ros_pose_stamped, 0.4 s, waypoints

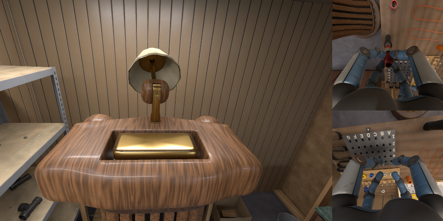R 500 -341 214, 0 0 -100, 76 64 0, 46, tips 0 -33 179, 32 0 179, 0 32 179, -32 0 179. L 400 -139 222, -1 0 -100, 71 71 0, 21, tips 0 22 175, 20 0 173, -1 -19 173, -21 0 175. Base. Camera -524 14 1127, 92 -10 -39, -8 -100 5
right_pose: {position: {x: 0.5003, y: -0.3406, z: 0.2141}, orientation: {x: -0.422, y: -0.907, z: -0.001, w: 0.000}}
right_gripper: {position: 0.0457}
right_thumb: {thumb_x: 0.0000, thumb_y: -0.0330, thumb_z: 0.1786}
right_index: {index_x: 0.0322, index_y: 0.0000, index_z: 0.1787}
right_middle: {middle_x: -0.0001, middle_y: 0.0322, middle_z: 0.1787}
right_ring: {ring_x: -0.0322, ring_y: 0.0000, ring_z: 0.1787}
left_pose: {position: {x: 0.4004, y: -0.1389, z: 0.2220}, orientation: {x: -0.383, y: -0.924, z: 0.001, w: 0.003}}
left_gripper: {position: 0.0214}
left_thumb: {thumb_x: 0.0000, thumb_y: 0.0222, thumb_z: 0.1753}
left_index: {index_x: 0.0197, index_y: 0.0002, index_z: 0.1735}
left_middle: {middle_x: -0.0014, middle_y: -0.0188, middle_z: 0.1732}
left_ring: {ring_x: -0.0211, ring_y: -0.0004, ring_z: 0.1748}
base: {forward: 0.0000, left: 0.0000, turn_left: 0.000}

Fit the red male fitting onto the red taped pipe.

right_pose: {position: {x: 0.5004, y: -0.3403, z: 0.2142}, orientation: {x: -0.421, y: -0.907, z: 0.000, w: -0.003}}
right_gripper: {position: 0.0459}
right_thumb: {thumb_x: 0.0000, thumb_y: -0.0338, thumb_z: 0.1790}
right_index: {index_x: 0.0326, index_y: 0.0000, index_z: 0.1789}
right_middle: {middle_x: -0.0001, middle_y: 0.0326, middle_z: 0.1789}
right_ring: {ring_x: -0.0326, ring_y: 0.0000, ring_z: 0.1789}
left_pose: {position: {x: 0.4008, y: -0.1330, z: 0.2160}, orientation: {x: -0.384, y: -0.923, z: 0.000, w: -0.001}}
left_gripper: {position: 0.0064}
left_thumb: {thumb_x: 0.0000, thumb_y: 0.0016, thumb_z: 0.1626}
left_index: {index_x: -0.0113, index_y: 0.0002, index_z: 0.1506}
left_middle: {middle_x: -0.0009, middle_y: 0.0082, middle_z: 0.1550}
left_ring: {ring_x: 0.0080, ring_y: 0.0005, ring_z: 0.1557}
